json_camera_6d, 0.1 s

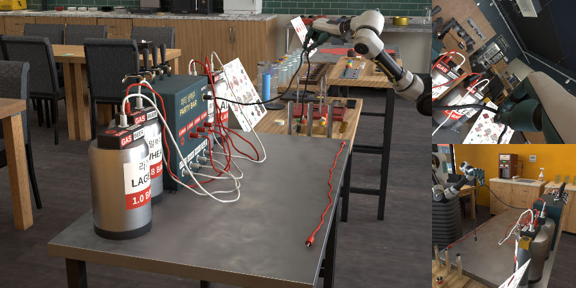R 301 -318 1797, -42 54 73, -69 -71 14, 0, tips 15 39 126, 16 56 127, 6 45 63, -10 43 56, -22 42 51. Base. Camera 630, 0 -95 -30
{"arm": {"position": [0.301, -0.318, 1.797], "rotation": [-0.596, 0.441, -0.671, -0.686, -0.714, 0.140], "gripper": 0.000, "thumb": [0.015, 0.039, 0.126], "index": [0.016, 0.056, 0.127], "middle": [0.006, 0.045, 0.063], "ring": [-0.010, 0.043, 0.056], "little": [-0.022, 0.042, 0.051]}, "base": [0.000, 0.000, 0.000]}

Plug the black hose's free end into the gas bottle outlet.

{"arm": {"position": [0.293, -0.320, 1.804], "rotation": [-0.590, 0.470, -0.657, -0.688, -0.718, 0.104], "gripper": 0.000, "thumb": [0.017, 0.062, 0.118], "index": [0.020, 0.035, 0.119], "middle": [0.006, 0.045, 0.063], "ring": [-0.011, 0.044, 0.055], "little": [-0.021, 0.041, 0.051]}, "base": [0.000, 0.000, 0.000]}
